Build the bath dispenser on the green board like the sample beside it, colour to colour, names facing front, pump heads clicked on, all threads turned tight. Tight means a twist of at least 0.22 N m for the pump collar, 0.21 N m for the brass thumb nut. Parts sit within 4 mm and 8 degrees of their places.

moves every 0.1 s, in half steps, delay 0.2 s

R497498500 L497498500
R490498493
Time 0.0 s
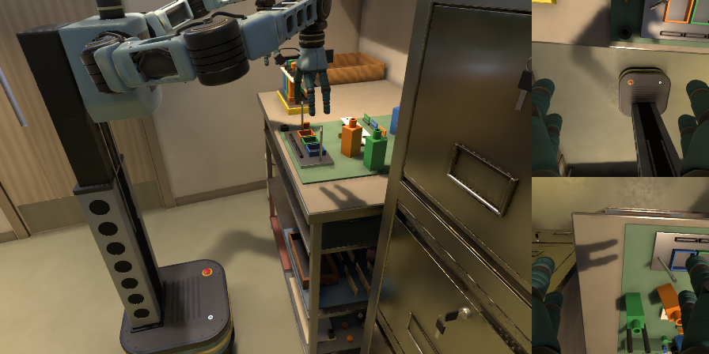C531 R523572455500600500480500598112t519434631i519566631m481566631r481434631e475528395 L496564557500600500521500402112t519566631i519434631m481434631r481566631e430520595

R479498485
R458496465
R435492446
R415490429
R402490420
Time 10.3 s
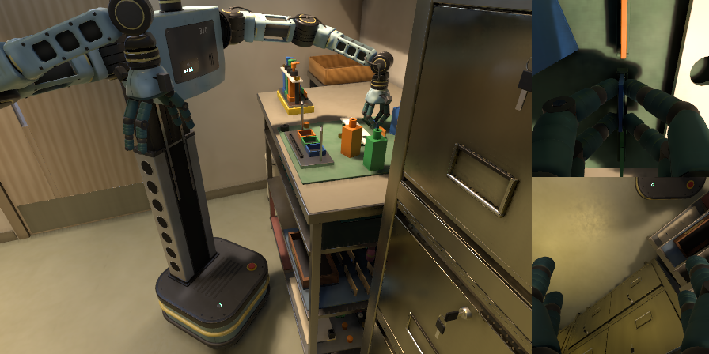C531 R440567406500600500553500585112t519434631i519566631m481566631r481434631e368535397 L596628547500600500401500486000t519509631i519493632m481493632r481509632e530546578

L499490501t500473482m500538467
L497476500r500462468
L497456500
L486440492501500499500
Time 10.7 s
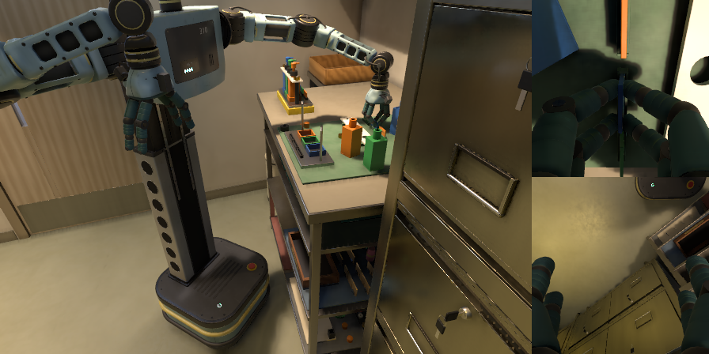C531 R441567406500600500553500585112t519434631i519566631m481566631r481434631e368535397 L596627547500600500401500486000t519507630i519494631m481494631r481507630e530546578

L467434479503502497500
L439444463504502493500
L409462445506500491500
L383480428505500489500
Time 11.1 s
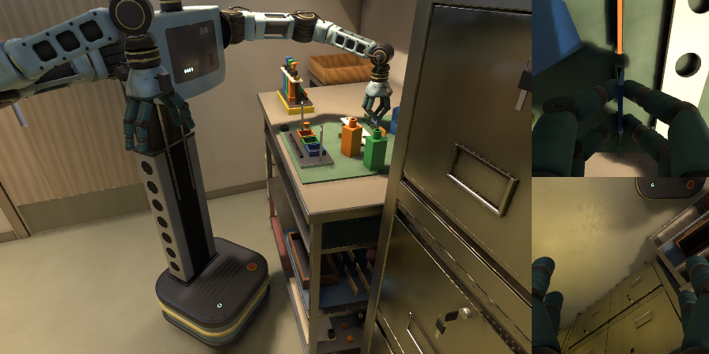C531 R441567406500600500553500585112t519434631i519566631m481566631r481434631e368535397 L594619546501600501401501486000t519507630i519494631m481494631r481507630e529543582

L367492419507500487500e488486527
L361498413508502486500
L357500412508502486500
L357502412507502487500
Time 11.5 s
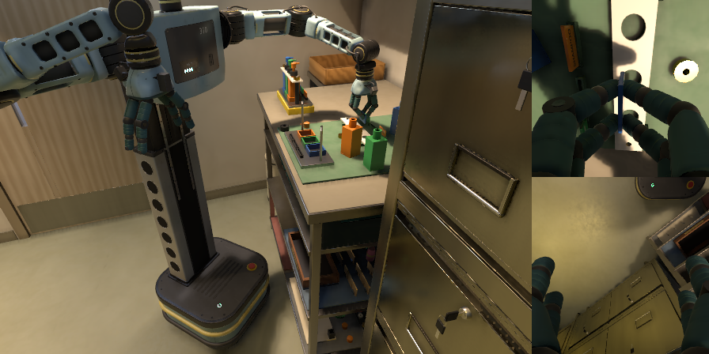C531 R440567406500600500553500585112t519434631i519566631m481566631r481434631e368535397 L578614536508600504401508486000t519507630i519494631m481494631r481507630e525539590

L358502410507500487500
L357502412507500487500e531498430
L357502412508500486500e535500409
L359502413508502486500
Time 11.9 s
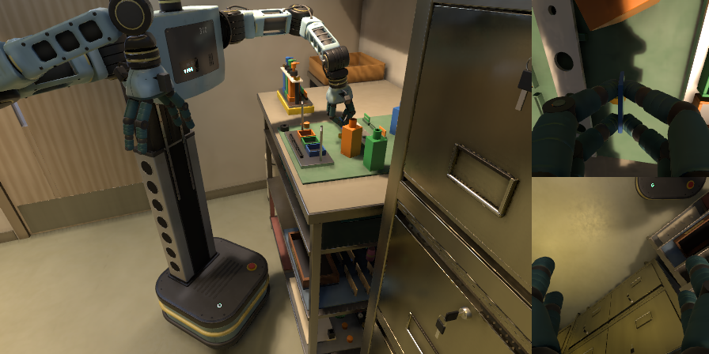C531 R440567406500600500553500585112t519434631i519566631m481566631r481434631e368535397 L555615521517598509402518488000t519507630i519494631m481494631r481507630e527539587

L361502413508502486500
L374508423507500487500
L394516437504500490500t500474483m500538466
L423522456504500493500
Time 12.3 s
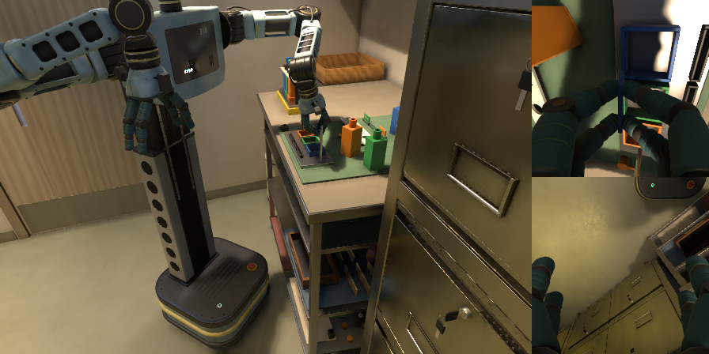C531 R440567406500600500553500585112t519434631i519566631m481566631r481434631e368536397 L533615506525596514404527490000t519507630i519494631m481494631r481507630e532539571

L454524475
L477520489
L493512499
hold
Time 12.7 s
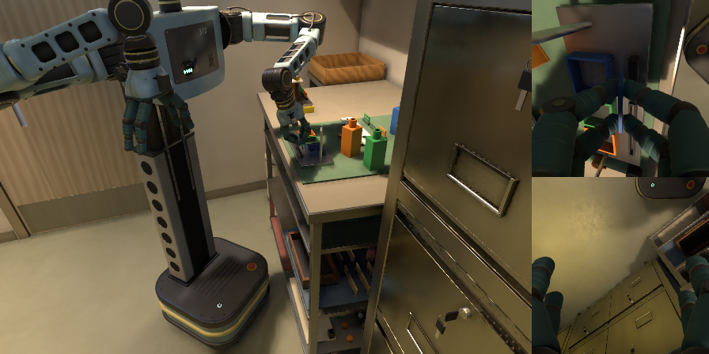C531 R440567405500600500553500585112t519434631i519566631m481566631r481434631e368536397 L518618497530594517406532491000t519507630i519494631m481494631r481507630e534543553

hold
hold
hold
hold
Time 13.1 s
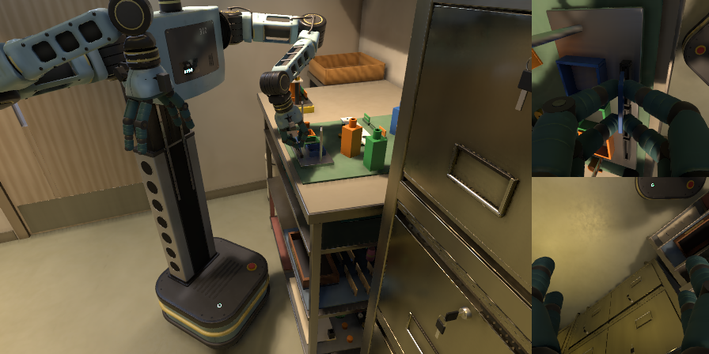C531 R440567405500600500553500585112t519434631i519566631m481566631r481434631e368536397 L517619497530594517406532491000t519507630i519494631m481494631r481507630e534544552

L501500504
hold
hold
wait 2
L499500501
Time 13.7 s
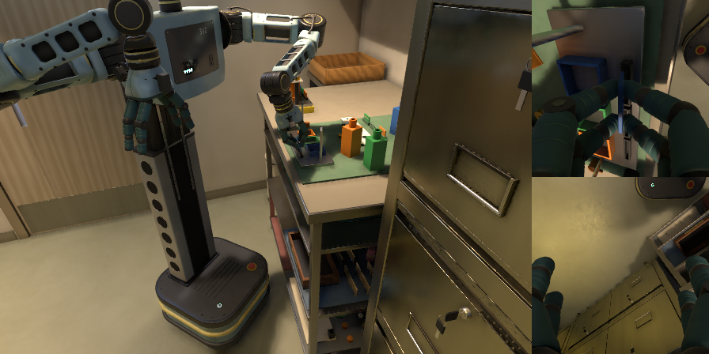C531 R440567405500600500553500585112t519434631i519566631m481566631r481434631e368536397 L517620497530594517406532491000t519507630i519494631m481494631r481507630e534544553

L496504501499498499500
L496506501
L496510501
L497510503
L499510501
L499506501499498504500
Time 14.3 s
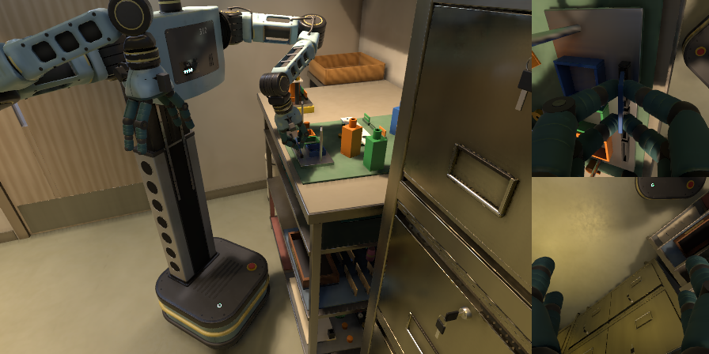C531 R440567405500600500553500585112t519434631i519566631m481566631r481434631e368536397 L517621497531594517406532490000t519507630i519494631m481494631r481507630e533545552

L499504501499498510500
L503504503498498520500t500475484r500461467
L507504501496496533500
L511504500494496541500
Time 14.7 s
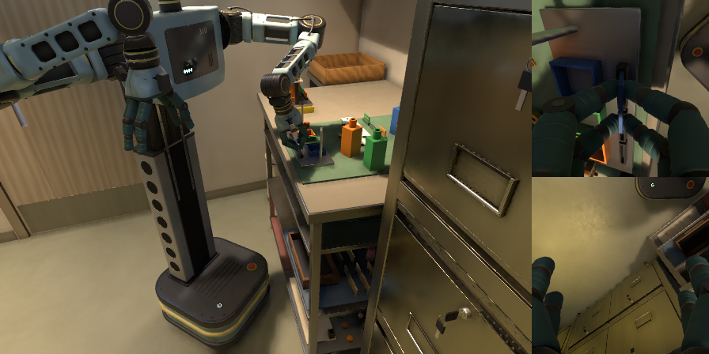C531 R440567406500600500553500585112t519434631i519566631m481566631r481434631e368536397 L517621497528595516405530489000t519507630i519494631m481494631r481507630e533545552

L516504498492496545500
L514506500489496537500
L510508501485498524500
L504510504483498512500
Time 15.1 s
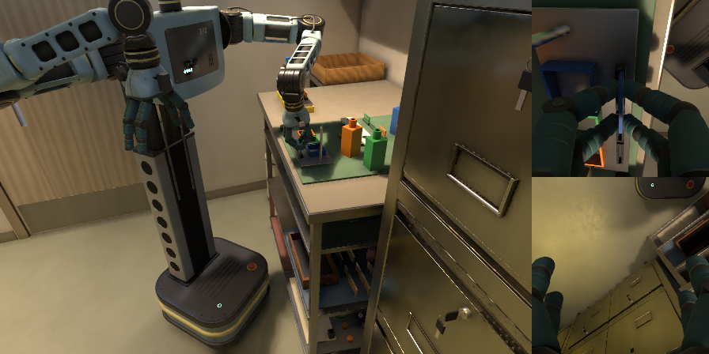C531 R440567406500600500553500585112t519434631i519566631m481566631r481434631e368536397 L518621497507599513401509486000t519507630i519494631m481494631r481507630e533545559

L502514507480500503500
L500516508483500500500
L500518506
L500520503
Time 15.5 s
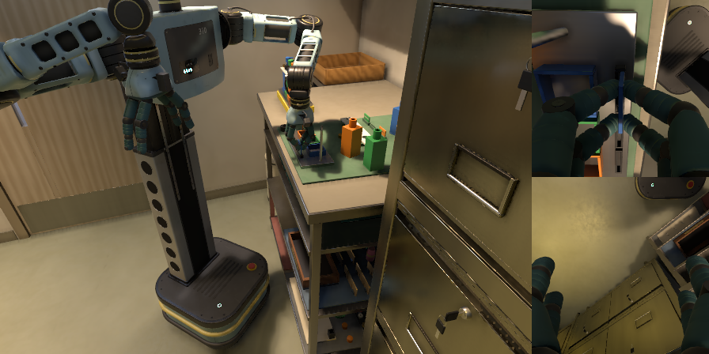C531 R440567406500600500553500585112t519434631i519566631m481566631r481434631e368536397 L519622497500600502401500485000t518507630i519494630m481494631r481507630e532546568

L500500500t500473482m500538467r500462468
hold
hold
hold
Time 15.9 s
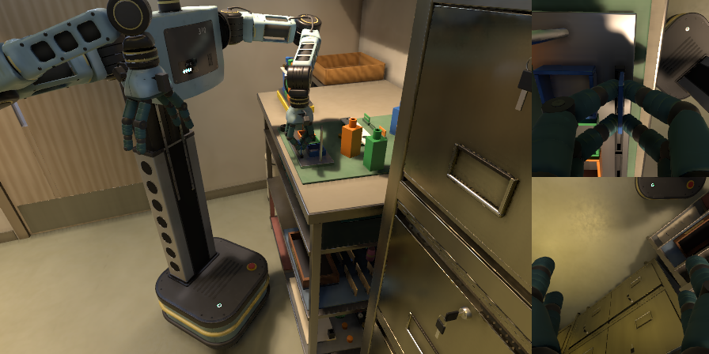C531 R440567406500600500553500585112t519434631i519566631m481566631r481434631e368536397 L519622497500600500401500485000t518507630i519494631m481494630r481507630e532546569

hold
hold
L500496500
L500492500
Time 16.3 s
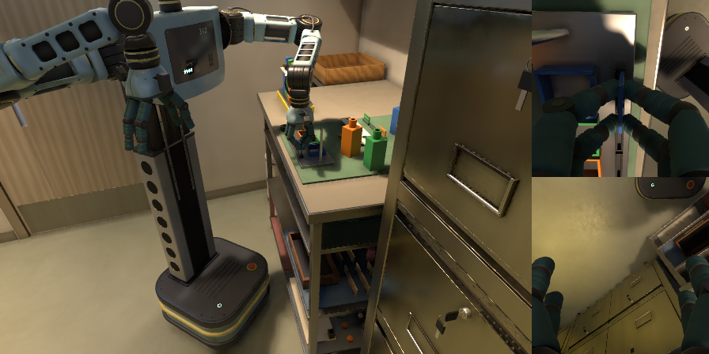C531 R440567406500600500553500585112t519434631i519566631m481566631r481434631e368536397 L519622497499600501401499485000t518507630i519494631m481494630r481507630e532546569

L499488499501500496500
L497486500504500490500
L492488500508502483500
L492492500512502476500
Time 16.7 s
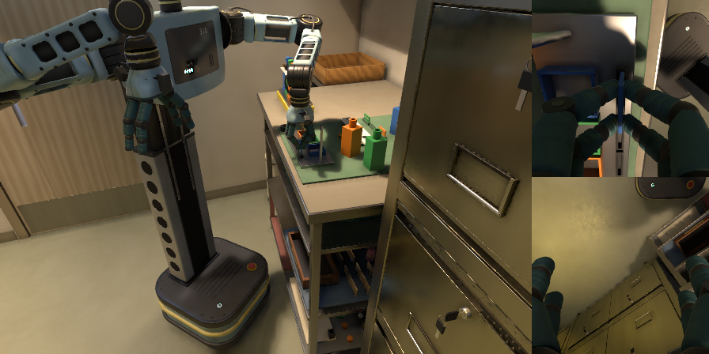C531 R441567405500600500553500585112t519434631i519566631m481566631r481434631e368536397 L519621497500600501401500485000t518507630i519494631m481494630r481507630e532546569

L489496497515502473500
L490498499516502471500
L490500499516502471500
L490500499515502473500
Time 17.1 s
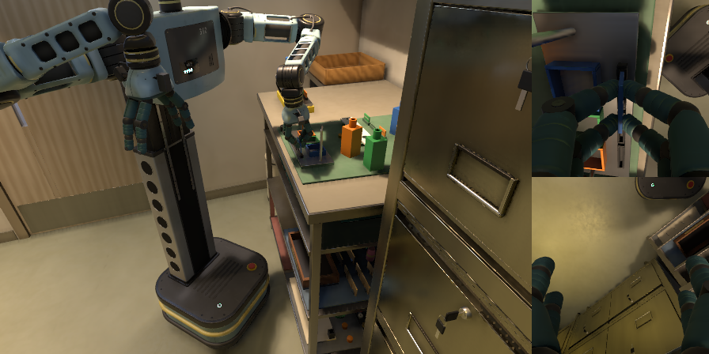C531 R440567406500600500553500585112t519434631i519566631m481566631r481434631e368536397 L518620497513599508402514486000t518507630i519494631m481494630r481507630e533545564

L492500500511502477500
L494500500508500483500
L496500501
hold
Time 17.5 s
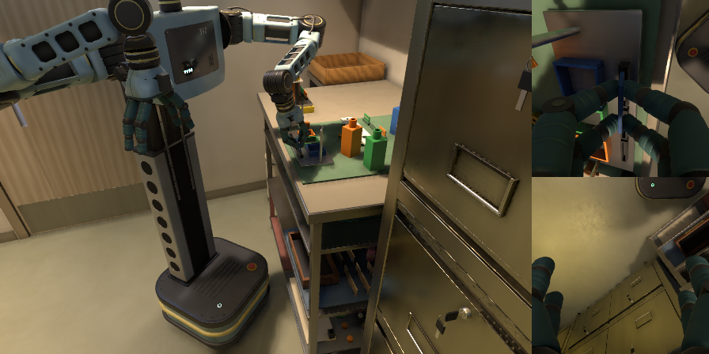C531 R440567405500600500553500585112t519434631i519566631m481566631r481434631e368536397 L517620496528595515405529489000t518507630i519494631m481494630r481507630e533545555

hold
hold
L499500504499500499500
L499502504500500494500
L499506504498500493500
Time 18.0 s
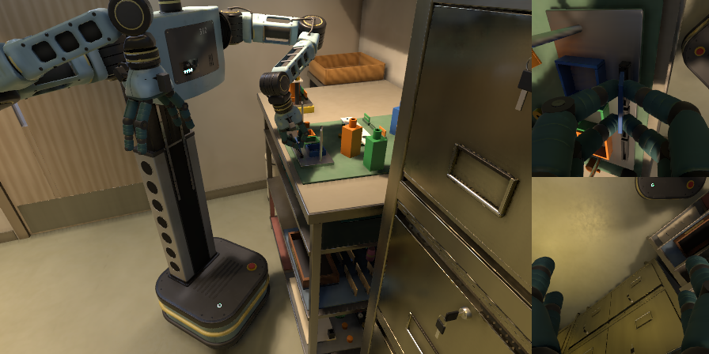C531 R440567405500600500553500585112t519434631i519566631m481566631r481434631e368536397 L517620496530594517406532489000t518507630i519494631m481494630r481507630e533545552

L500510503500500494500
L500510503
L497510503
L497506503500500503500
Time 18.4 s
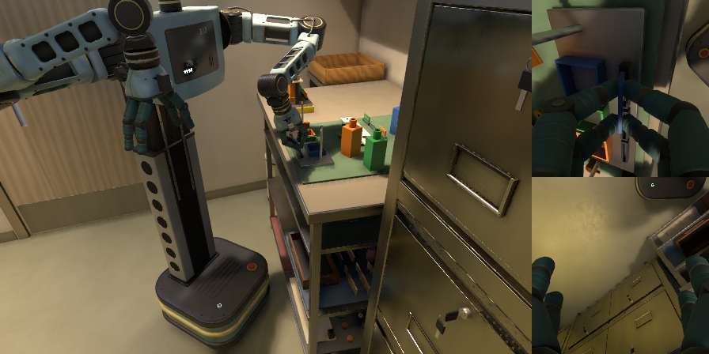C531 R440567405500600500553500585112t519434631i519566631m481566631r481434631e368536397 L517621497533593517407535489000t518507630i519494631m481494630r481507630e533546551

L499504501497498509500
L503502503496498518500
L507500501495496531500
L510500501495496540500
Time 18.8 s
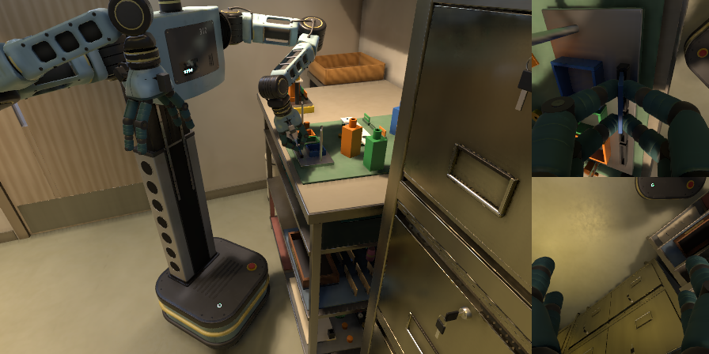C531 R440567405500600500553500585112t519434631i519566631m481566631r481434631e368536397 L517622496531594517406533488000t518507630i519494631m481494630r481507630e533546551

L514500500494496544500
L511502500489496537500
L509502503485498524500
L503504506480498512500
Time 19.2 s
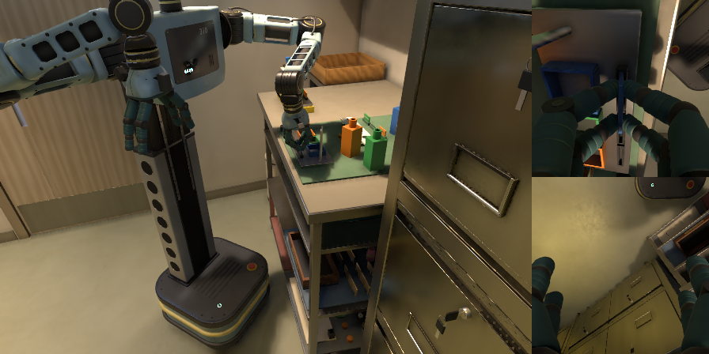C531 R441567406500600500553500585112t519434631i519566631m481566631r481434631e368536397 L519622496507599514402509485000t518507630i519494631m481494630r481507630e533546560

L502508507479500502500
L499510507482498499500
L497512506
L499510504
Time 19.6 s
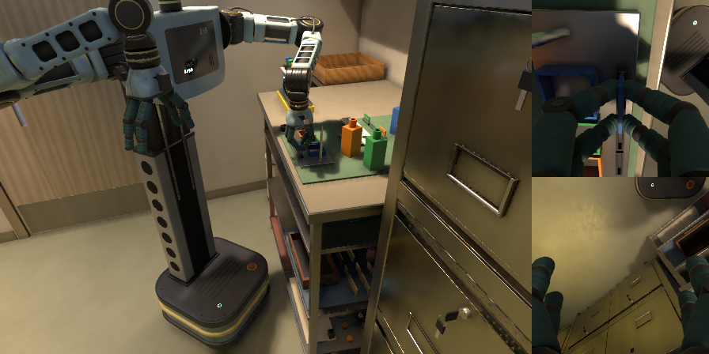C531 R440567406500600500553500585112t519434631i519566631m481566631r481434631e368536397 L519623497503600504401503484000t518507630i519494631m481494630r481507630e533547566

hold
hold
hold
L499500501500500500500t500479488i500532477m500532477r500470478
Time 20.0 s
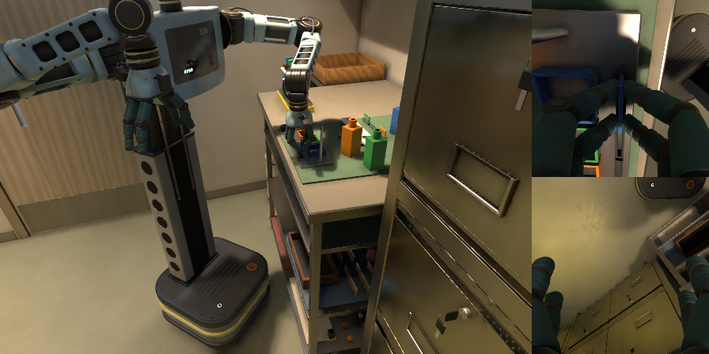C531 R440567405500600500553500585112t519434631i519566631m481566631r481434631e368536397 L519625497503600501401503483000t518507630i519494631m481494630r481507630e532548569

Lt500493496i500512494m500512494r500489494
Lt500501500i500499500m500499500r500501500
L499498501t500503500i500497500m500497500r500503500
L499488501t500504500i500495500m500495500r500504500
L501476504t500508501i500490500m500491500r500508500
L512462514t500508501
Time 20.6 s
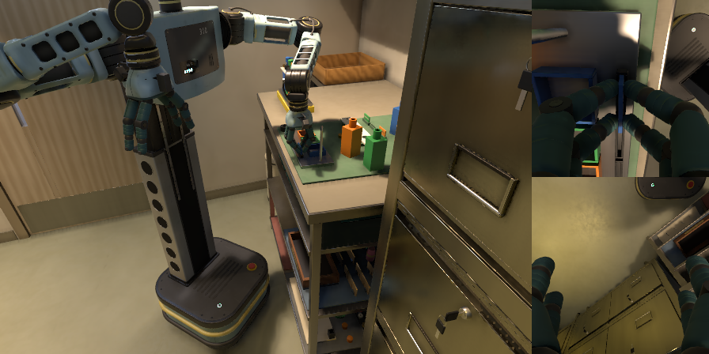C531 R440567405500600500553500585112t519434631i519566631m481566631r481434631e368536397 L519625497503600501401503483002t518510630i519491631m481491631r481510631e532548569

L529454531t500505501i500494500
L556458554i500498500m500498500
L582470579
L605486599500502503500
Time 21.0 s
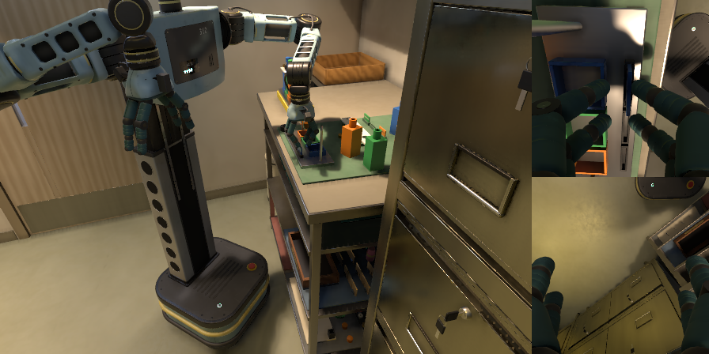C531 R440567405500600500553500585112t519434631i519566631m481566631r481434631e368536397 L522619500503600501401503483018t518517631i519483631m481483631r481517631e532545572

L616496610
L625502615
L626504617e463486567
L625504618500500500500
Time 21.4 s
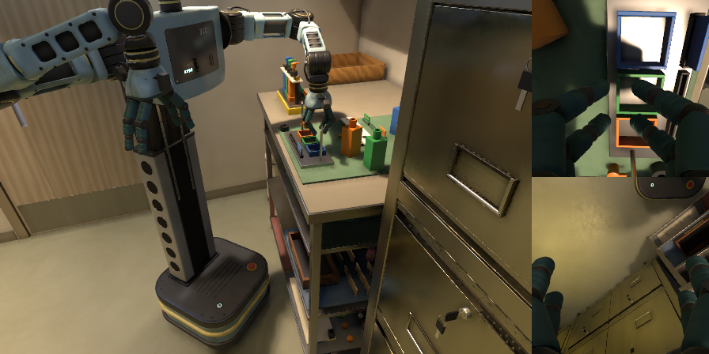C531 R440567406500600500553500585112t519434631i519566631m481566631r481434631e368536397 L539616515501600500401501484018t518517631i519483631m481483631r481517631e527542587

L625502618500502500500
L624504617
L625504615
L625504615
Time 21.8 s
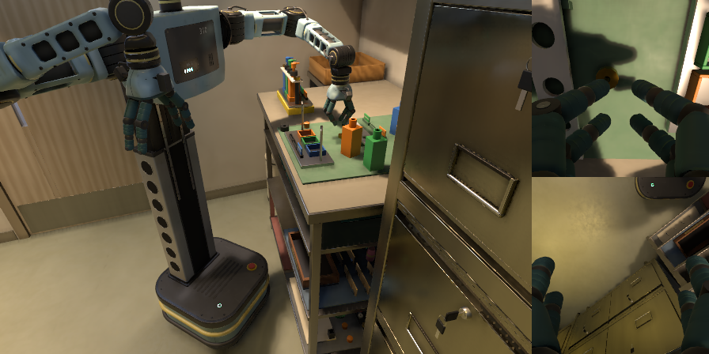C531 R440567406500600500553500585112t519434631i519566631m481566631r481434631e368535397 L562617537500600500401500485018t518517631i519483631m481483631r481517631e520541598

L624504617500500500500
L614506607
L598510592
L569512564501502499500
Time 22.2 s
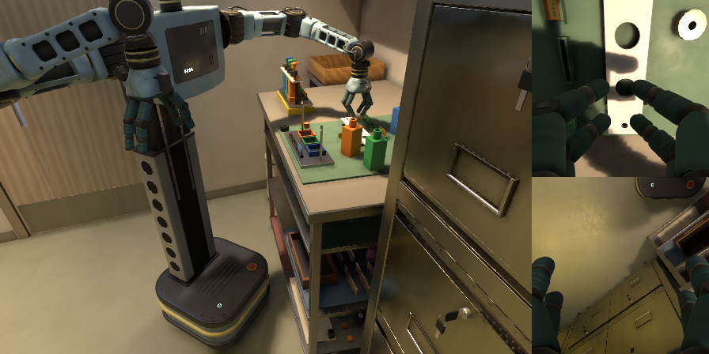C531 R441567406500600500553500585112t519434631i519566631m481566631r481434631e368535397 L580618554500600499401499485018t518517631i519483631m481483631r481517631e520541597

L545512540
hold
L507504507
hold
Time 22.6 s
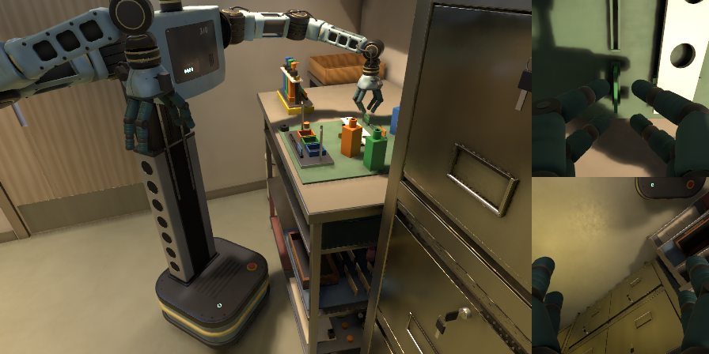C531 R441567406500600500553500585112t519434631i519566631m481566631r481434631e368535397 L592620565499600499401499486018t518517631i519483631m481483631r481517631e523543592

hold
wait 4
L497498497
hold
hold
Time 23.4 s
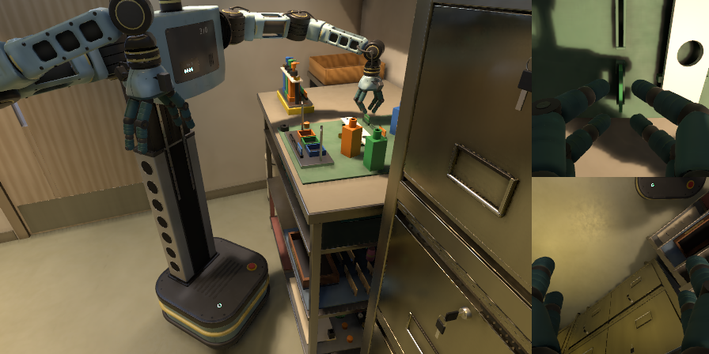C531 R441567406500600500553500585112t519434631i519566631m481566631r481434631e368535397 L593620565500600499401500486018t518517631i519483631m481483631r481517631e524543592

hold
hold
L499514501
L499528501501498499500
L497540503e507508487
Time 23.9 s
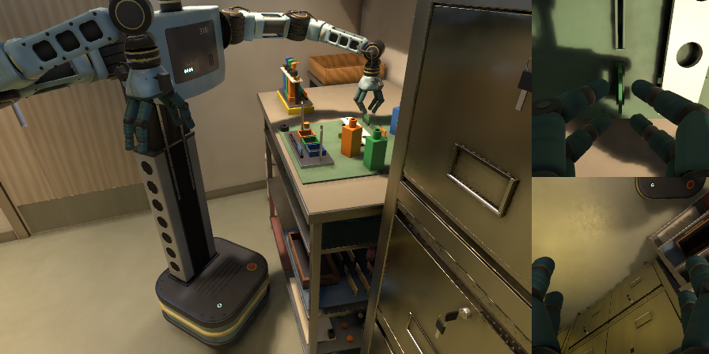C531 R441567406500600500553500585112t519434631i519566631m481566631r481434631e368535397 L593620564500600499401500486018t518517631i519483631m481483631r481517631e524543592

L496542501
L497528500
hold
L499504501500500500500
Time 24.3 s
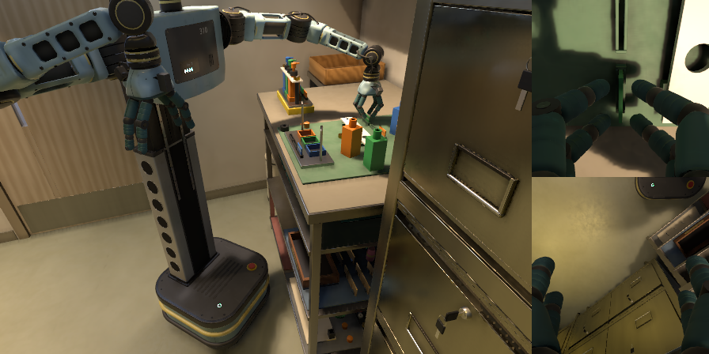C531 R441567406500600500553500585112t519434631i519566631m481566631r481434631e368536397 L593626565500600500401500485018t518517631i519483631m481483631r481517631e525545590

hold
hold
hold
Lt500495500i500505500m500505500r500496500
